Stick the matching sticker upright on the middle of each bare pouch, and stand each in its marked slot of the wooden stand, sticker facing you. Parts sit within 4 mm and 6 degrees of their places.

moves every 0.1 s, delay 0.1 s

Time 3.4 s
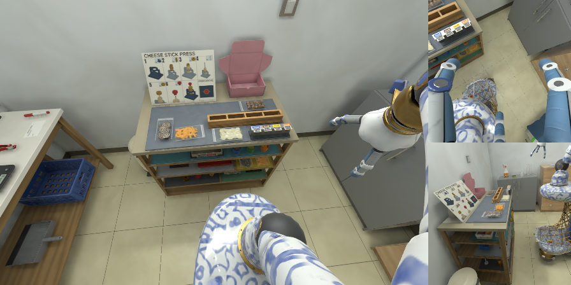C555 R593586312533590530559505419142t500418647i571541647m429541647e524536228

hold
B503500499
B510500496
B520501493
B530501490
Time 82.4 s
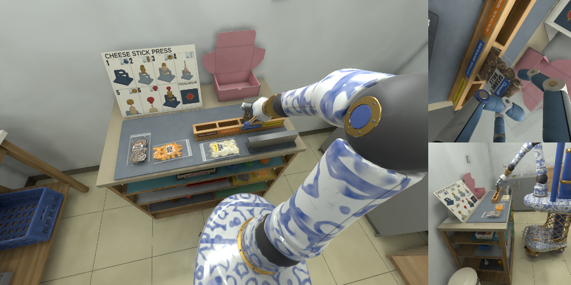C555 R542629383487575565485434573062t500529602i539522646m461522647e546531278

R500507499
R500504499
hold
R500501498
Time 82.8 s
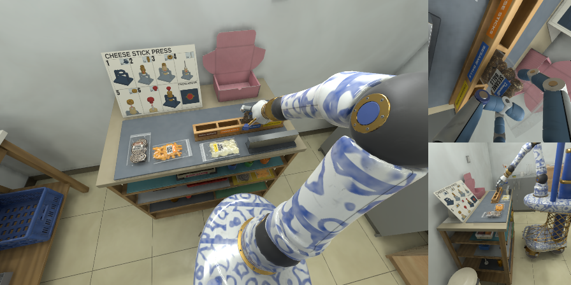C555 R542632383487575565485433573062t500528603i539522646m461522647e548532280

R501500497
hold
hold
hold
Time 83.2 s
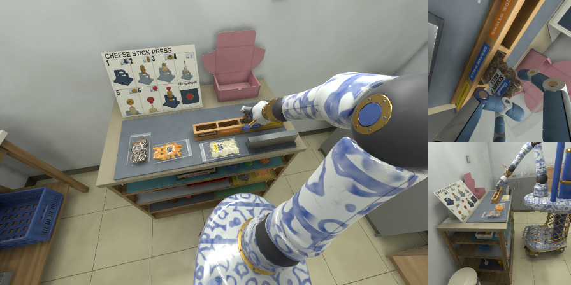C555 R542632382487575565485433573062t500529602i539522646m461522647e549531279

hold
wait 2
Ri510506500m490506500
Ri516509500m484509500
Ri515509499m485509499
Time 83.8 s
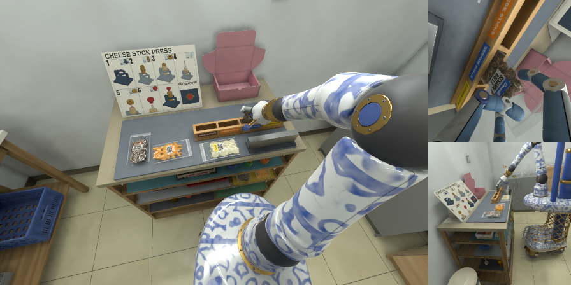C555 R542632382487575565485433573069t500529602i543524647m457524647e549531279

Ri511507499m488507499
Ri508505500
Rm496503500
Ri504502500
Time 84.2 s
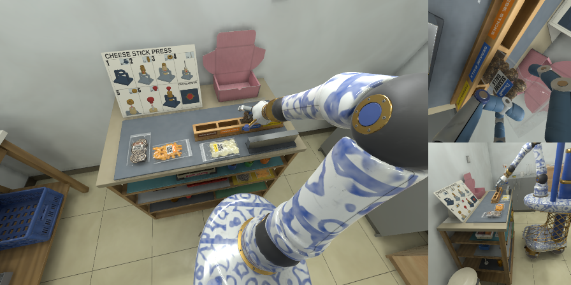C555 R542632382487575565485433573091t500528603i557533646m443533646e549531279

hold
Rt500499497
hold
hold
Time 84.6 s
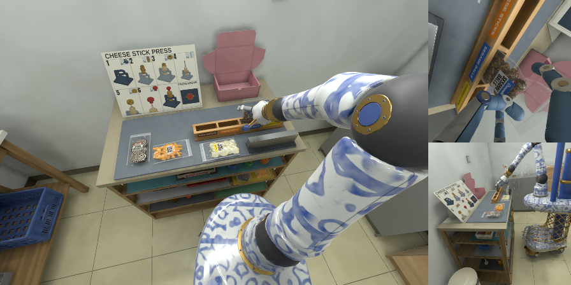C555 R542632382487575565485433573094t500528602i560534646m442534646e549531279

Rt500499497
Rt500499498
Rt500500499
hold
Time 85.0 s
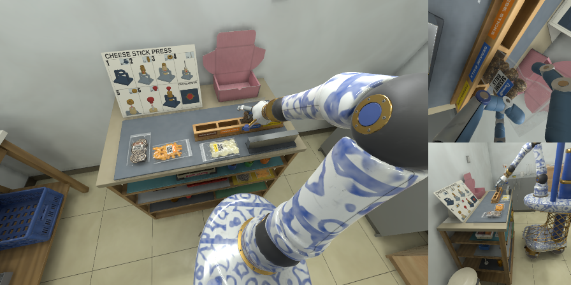C555 R542632382487575565485433573093t500527598i560534646m442534646e549531279

Rt500500501
Rt500500501
Rt500500502
Rt500501502
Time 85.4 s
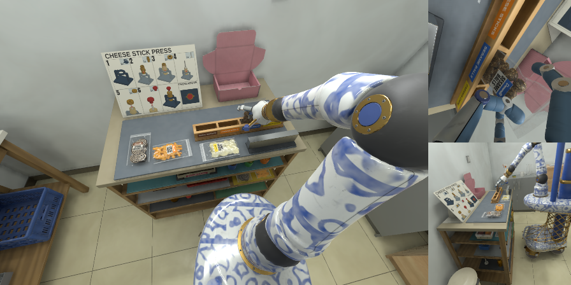C555 R542632382487575565485433573093t500527599i560534646m442534646e549531279

hold
Rt500500497
Rt500499497
hold
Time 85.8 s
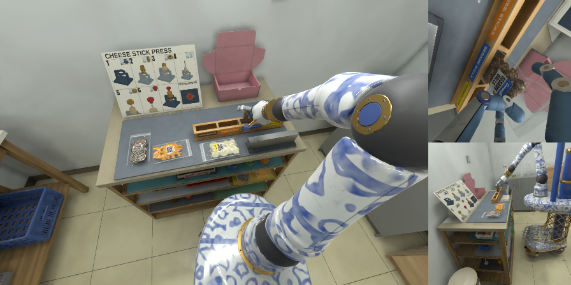C555 R542632382487575565485433573093t500527598i560534646m442534646e549531279

Rt500499499
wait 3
Rt500500501
hold
R501497493t500501501
R503493482t500501502
